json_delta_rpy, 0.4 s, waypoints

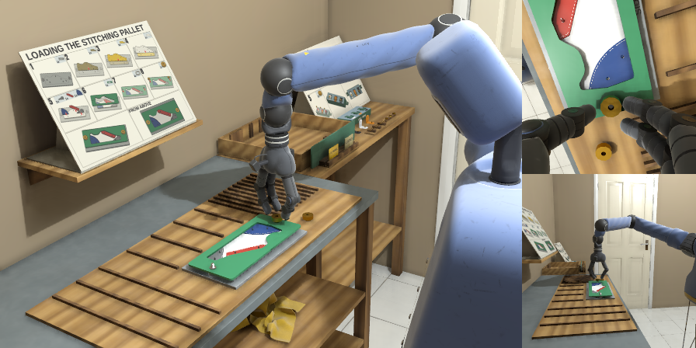R 684 -401 71, 0 1 -100, 93 -36 -1, 32, tips 0 -28 176, 15 27 178, -15 26 178. Base. Camera -133 906 826, 51 -77 -39, -84 -54 -3

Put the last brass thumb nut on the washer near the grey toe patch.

{"arm": {"position": {"x": -23.8, "y": -57.7, "z": 4.1}, "rotation": {"roll": -0.2, "pitch": -0.2, "yaw": 24.3}, "grip": 0.22, "thumb": {"thumb_x": 0.0, "thumb_y": -0.3, "thumb_z": -0.1}, "index": {"index_x": 0.0, "index_y": 0.0, "index_z": 1.0}, "middle": {"middle_x": 0.0, "middle_y": 0.3, "middle_z": 0.0}}, "base": {"forward": 0.0, "left": 0.2, "turn_left": 0.0}}
